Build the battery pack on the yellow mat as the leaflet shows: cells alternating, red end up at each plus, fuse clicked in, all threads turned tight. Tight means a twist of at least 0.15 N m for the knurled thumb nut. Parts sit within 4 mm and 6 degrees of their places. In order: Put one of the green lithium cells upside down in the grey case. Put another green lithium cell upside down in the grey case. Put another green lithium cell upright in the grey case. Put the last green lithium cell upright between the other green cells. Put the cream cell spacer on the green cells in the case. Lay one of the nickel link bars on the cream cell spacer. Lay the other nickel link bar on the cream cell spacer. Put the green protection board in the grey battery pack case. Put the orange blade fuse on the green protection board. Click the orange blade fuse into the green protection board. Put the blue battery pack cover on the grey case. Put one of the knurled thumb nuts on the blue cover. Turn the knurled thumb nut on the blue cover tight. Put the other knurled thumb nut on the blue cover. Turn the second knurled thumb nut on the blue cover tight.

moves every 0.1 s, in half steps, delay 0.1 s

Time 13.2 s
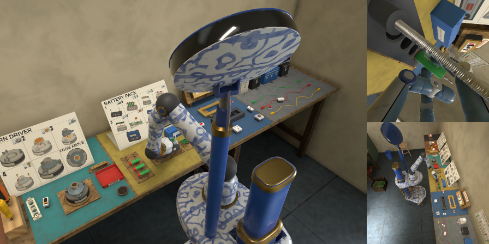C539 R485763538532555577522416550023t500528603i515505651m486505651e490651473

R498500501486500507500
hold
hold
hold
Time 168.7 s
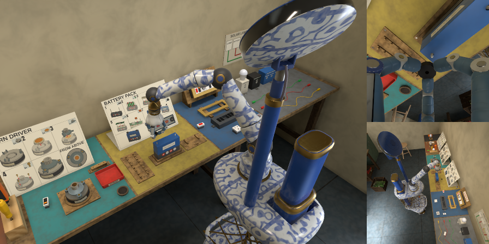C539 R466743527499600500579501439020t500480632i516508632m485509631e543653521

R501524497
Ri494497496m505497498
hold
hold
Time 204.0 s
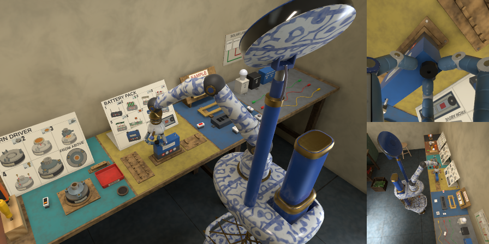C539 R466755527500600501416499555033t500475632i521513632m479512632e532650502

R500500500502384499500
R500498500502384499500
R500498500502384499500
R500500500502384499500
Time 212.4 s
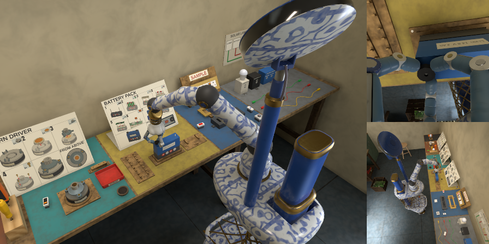C539 R466755527500600500600500496027t500477631i518506630m482515631e524653485

Rt500499501i504506502m498498501
Ri501502501
Ri499500501
hold
Rm500499500
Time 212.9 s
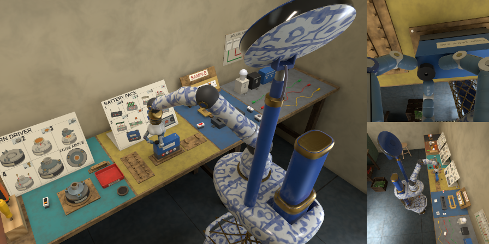C539 R466755527500600500600500496035t500474632i523512632m479513632e524653485

hold
hold
hold
hold
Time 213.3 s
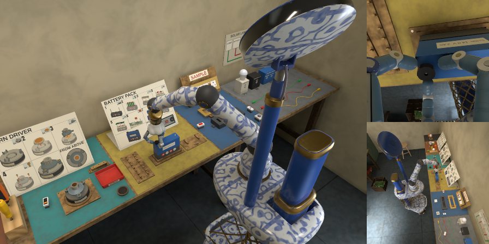C539 R466755527500600500600500496034t500475632i522512633m479513632e524653485

R503498501
hold
R501500502
hold
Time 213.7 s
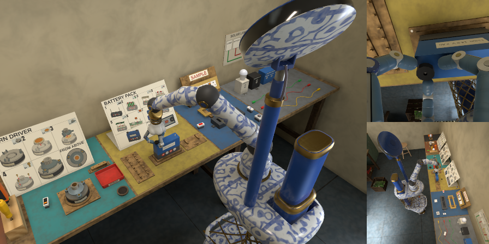C539 R466755527500600500600500496034t500475632i522512633m479513632e525653485

R500500500
hold
hold
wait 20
R500484500t500499501i501501500m498501501
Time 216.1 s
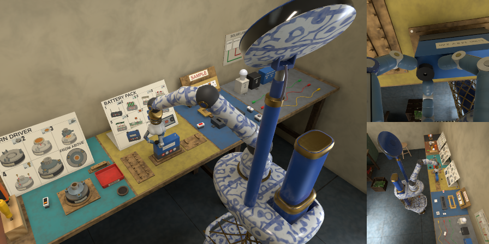C539 R466755527500600500600500496034t500475632i522512633m479513632e524653485

R501468502501498502500
R501456510504484505500t500499500
R501450521506468511500
R502458531509452514500
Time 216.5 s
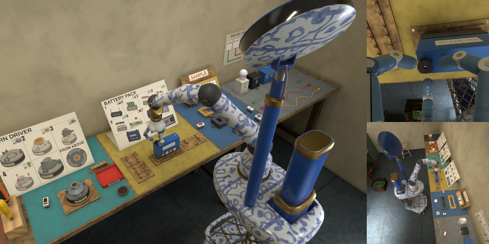C539 R466749528498600501600502501036t500474633i523513633m477513633e527650485

R503470539513440514500
R502482544519436512500
R505488545522434514500
R504490543523434511500
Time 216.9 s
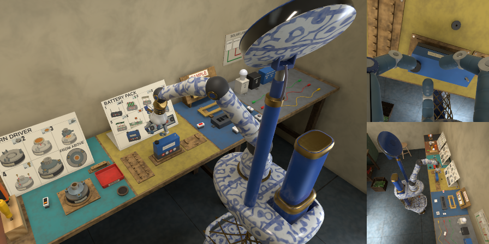C539 R466742536487599507590509542037t500473632i523513633m477513633e534645488

R505494545526434508500
R504502543527434503500
R505508545525432498500
R505524545520434491500
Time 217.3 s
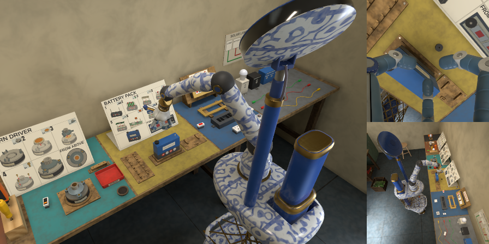C539 R467742547475596515553500585037t500473632i523513633m477513633e540642495

R502542544516434484500
R502568542503438473500
R502588537493446467500
R501600527486464467500
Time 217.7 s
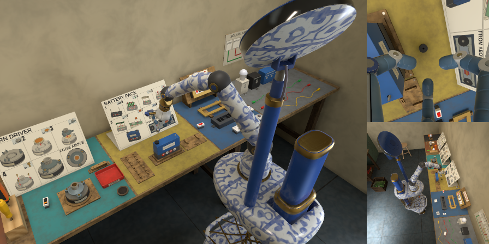C539 R468751555481597512512490599037t500473632i523513633m477513633e536648504

R499596515486478473500
R500578506490490484500
R501552502496498495500
R502524499
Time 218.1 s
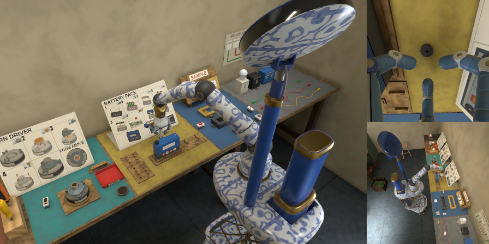C539 R469771559500600500491500600037t500473632i523513633m477513633e524666515

hold
R500500500
hold
R500502500t500501500i499500499m501499499
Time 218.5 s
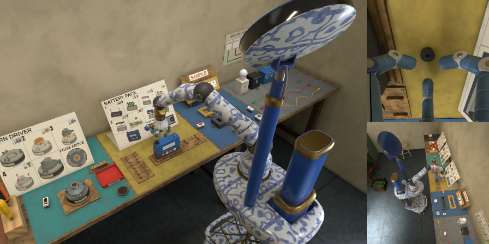C539 R469774558500600500491500600037t500473632i523513633m477513633e523668515

R500512500t500503499i496498498m504498498
R497526499t500501500i499500500m501500500
R497534499t500502499i498499499m503498499
R497534499t500500501i501500501m499500501
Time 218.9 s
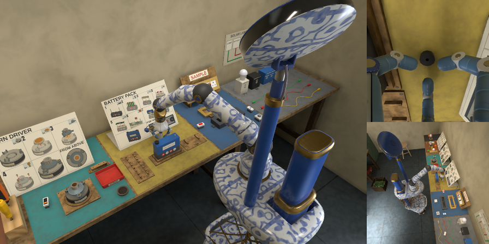C539 R468779558500600500491500600033t500475632i521512632m479512632e522671516

R500530500i501500501
R500522500
R500512500
hold
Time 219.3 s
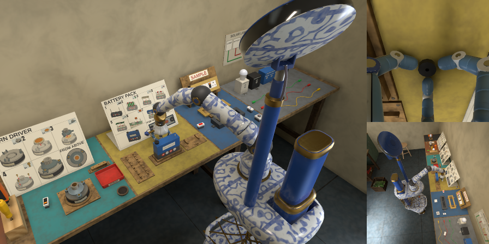C539 R468784558500600500491500600033t500475633i522512633m478512633e521673517

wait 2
Rt500505500i495498500m505498500
hold
Rt500505500i495498500m505497500
Rt500504500i496497500m504497500
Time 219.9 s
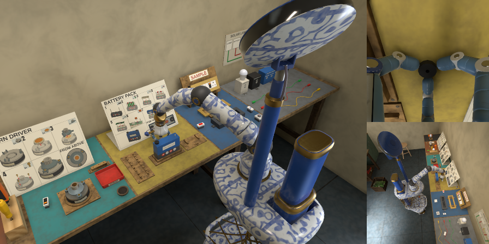C539 R468784558500600500491500600026t500479633i518511633m482511633e521673517

Rt500498500i500499500m504497500
Rt500499499i499498499m501499499
Rt500502498i496497497m503498497
Rt500506497i493496496m505498496
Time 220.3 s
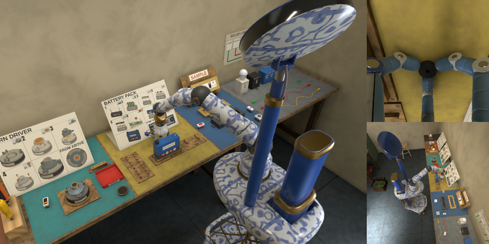C539 R468784558500600500491500600023t500479633i518510633m484509633e521673517

Rt500506497i492496495m506497496
hold
hold
Ri494495496
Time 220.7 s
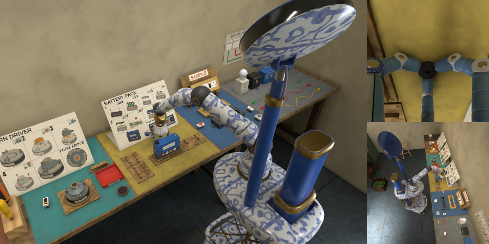C539 R468784558500600500491500600021t500480632i516510632m485509632e521673517

hold
hold
R500484500
R500464500
R502440499
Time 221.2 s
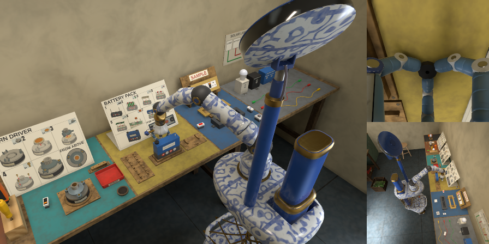C539 R468780558500600500491500600021t500480632i516510632m485509632e522671516

R502418499
R500396500
R500382500499496498500
R505386496499482498500
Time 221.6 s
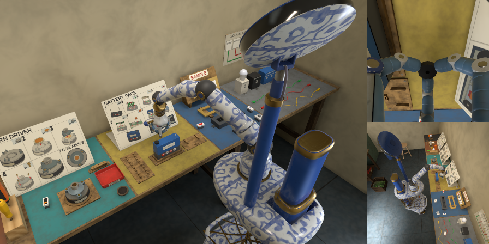C539 R468759558500600500491500600021t500480632i516510632m485509632e527661513

R509402495500466500500
R512436492500446500500
R514466491501432497500
R514484491501428497500
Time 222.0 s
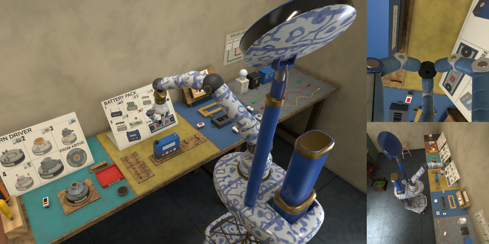C539 R470745557499600500461499592021t500480632i516510632m485509632e532655511

R516488490502426499500
R516492490500426500500
R515494488500426500500
R516498490502426499500i495494496m505496497
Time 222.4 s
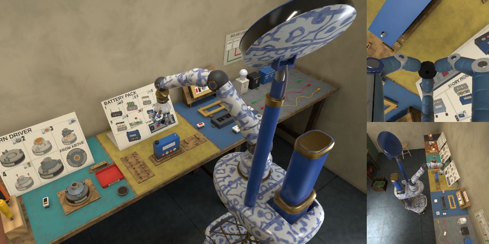C539 R474742554499600500415499552021t500480632i516510632m485509632e538650513

R516498490502426499500
R516498490501428497500
R516498490499426498500
R515498488500426500500
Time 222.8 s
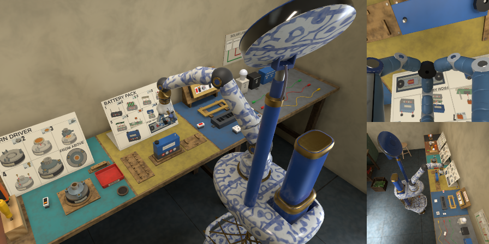C539 R477742552500600500400500499021t500480632i516509632m485508632e543648514

R515498488502428499500
R516498490502426499500
R516498490500426500500
R516498490500426500500
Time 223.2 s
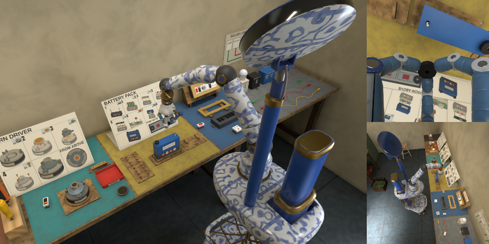C539 R480742550500600500412500453021t500480632i516509632m485508632e546647515

R517498488502426499500
R515498488502426499500
R516498490502426499500
R516498490502428499500
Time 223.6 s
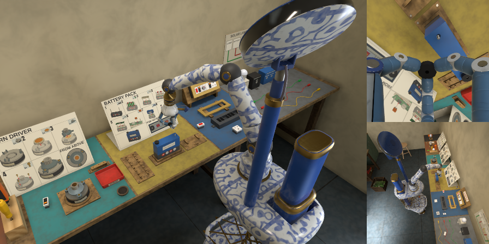C539 R484742548500600500457500410021t500480632i516509632m485508632e551644516

R516498490502428499500
R516498490499426498500
R516498490499426498500
R516500490502428499500
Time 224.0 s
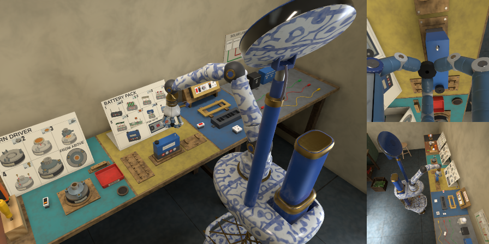C539 R487741545500600500511500401021t500480632i516509632m485508632e556643518

R516498490503428501500
R516500490500432500500
R514508491500440500500
R509522495500460500500
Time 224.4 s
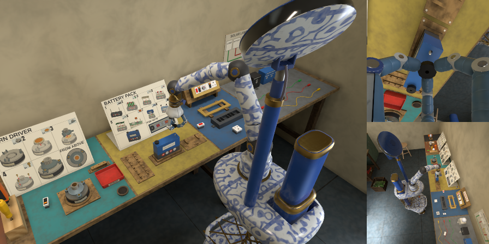C539 R490742544500600500553500415021t500480632i516509632m485508632e559643519

R504532499500482500500
R500524500
hold
hold
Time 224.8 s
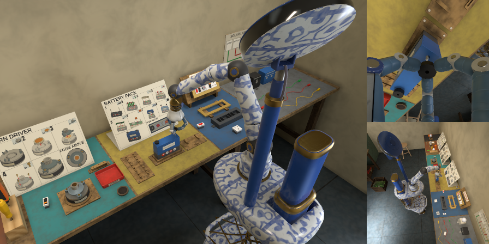C539 R491747543500600500564500423021t500480632i516509632m485508632e559644521

hold
R500514500
R500528500
R500530500
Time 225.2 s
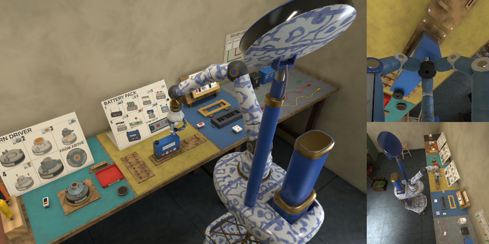C539 R491749543500600500564500423021t500480632i516509632m485508632e559644522

R500522500
R500516500
R500514500
Rt500505497i495495497m504497499
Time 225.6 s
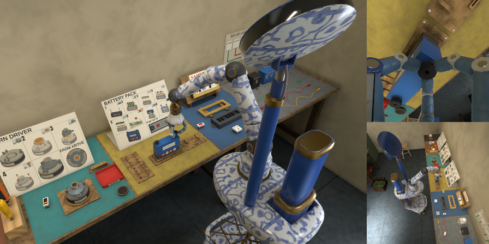C539 R491753543500600500564500423020t500480632i516509632m486507630e557646524

R500508500
Rm502498500
hold
hold
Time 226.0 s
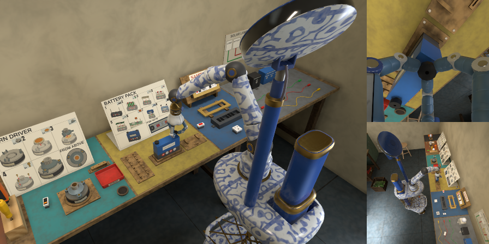C539 R491753543500600500564500423020t500480631i517508632m486507630e557646524

hold
R499504498
R500502500
R501502502
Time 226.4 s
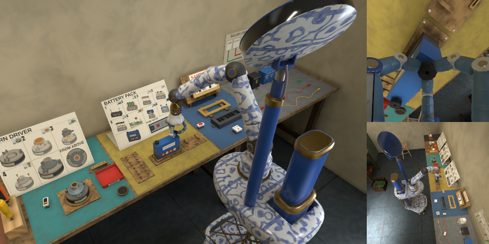C539 R491753543500600500564500423021t500480631i517509632m485507630e557646524

R500500500
R501498497
hold
hold
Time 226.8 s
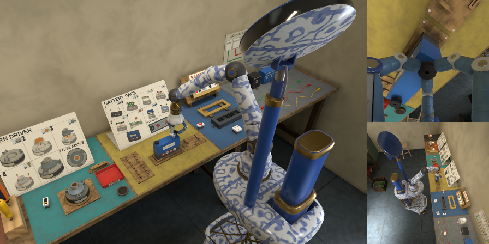C539 R491753543500600500564500423021t500480632i517509632m485508631e557646523

R497498499
hold
R496496501
hold
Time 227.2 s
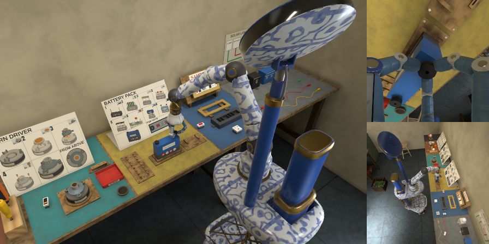C539 R490752543500600500564500423021t500480632i517509632m484508632e557646523

R499500503t500506497i494496497
hold
R500502500
R502502499
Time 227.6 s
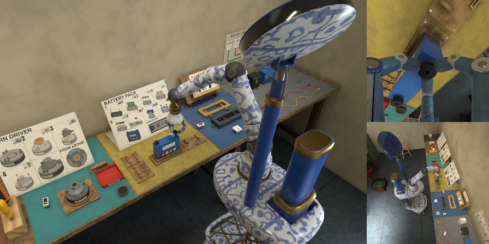C539 R490752543500600500564500423021t500480632i516509632m484508632e557646523

R502504499
hold
hold
Ri494494496
R503498501
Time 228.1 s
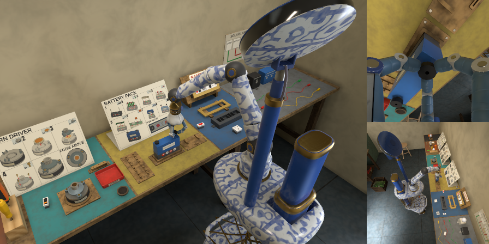C539 R490753543500600500564500423021t500480632i516509632m484508632e557646524

hold
R504500501
R504498501
hold
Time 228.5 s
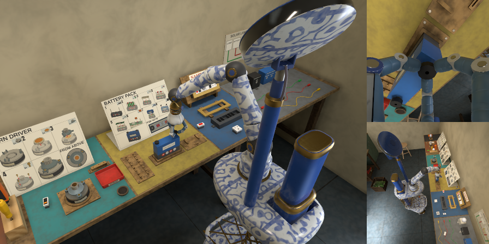C539 R491753544500600500564500423021t500480632i516509632m484508632e557646523

hold
R500500500
R500502500
hold
R500502500m505498498
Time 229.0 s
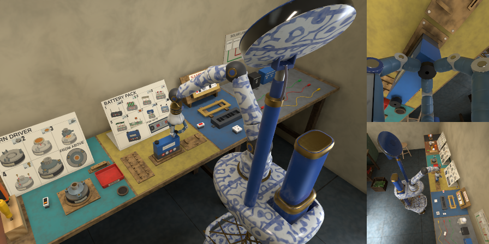C539 R491753544500600500564500423021t500480632i516509632m484508632e557646523

R500504500
R498502501
R498502501
R500500500
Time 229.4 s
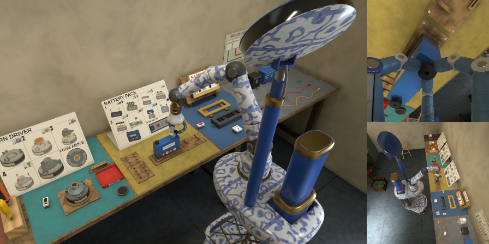C539 R491753544500600500564500423021t500480632i516509632m484508632e557646524

R501498497
R501500497
R502498499
R501496497
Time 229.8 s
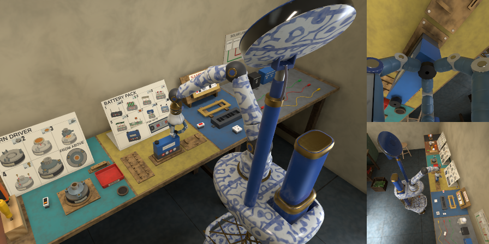C539 R491753543500600500564500423021t500480632i516509632m484508632e557646523

R501500497
hold
R500502500
R500502500
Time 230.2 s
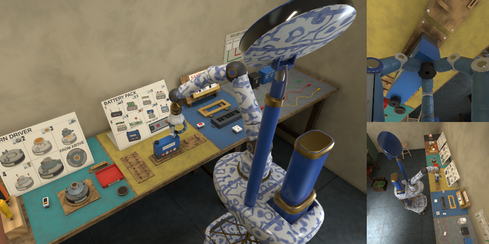C539 R491752543500600500564500423021t500480632i516509632m484508632e557646523

R500504500
hold
R499502503
R498500501t500504498i495494496m505497497
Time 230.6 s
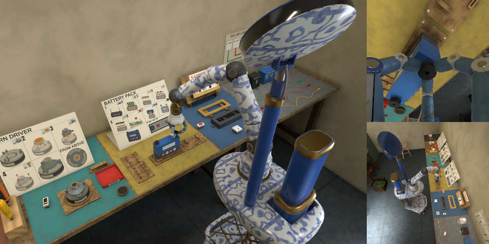C539 R491753543500600500564500423021t500480631i516509632m484508632e557646523

R497498497
hold
R497498499
R498496501
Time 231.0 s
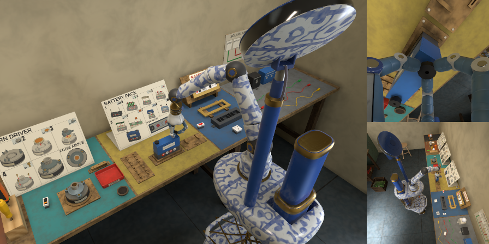C539 R491753543500600500564500423021t500480632i516508632m485508632e557646523

hold
R500500500
R500504500
hold
